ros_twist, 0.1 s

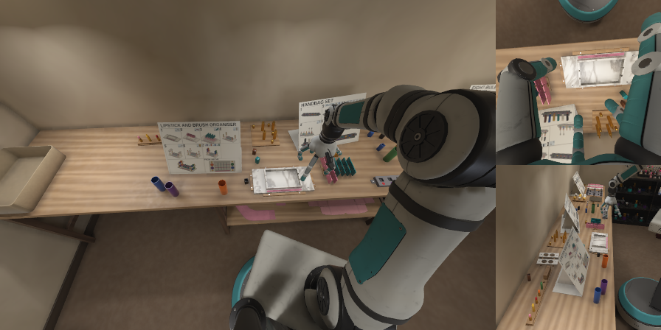R 532 105 1063, -1 0 -100, 55 83 0, 105, tips 0 -65 147, 112 -36 129, 34 47 147, -34 47 147, -112 -36 129. Base. Camera 8 214 1709, 52 20 -83, 36 -93 0

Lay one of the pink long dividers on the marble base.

twist: {linear: {x: 0.071, y: -0.046, z: -0.038}, angular: {x: 0.00, y: 0.03, z: -0.89}}
gripper: {position: 0.086}
thumb: {thumb_x: 0.000, thumb_y: 0.024, thumb_z: 0.000}
index: {index_x: 0.000, index_y: 0.000, index_z: 0.000}
middle: {middle_x: -0.021, middle_y: -0.027, middle_z: 0.000}
ring: {ring_x: 0.021, ring_y: -0.027, ring_z: 0.000}
little: {little_x: 0.000, little_y: 0.000, little_z: 0.000}
cmd_vel: {linear: {x: 0.000, y: 0.000}, angular: {z: 0.00}}
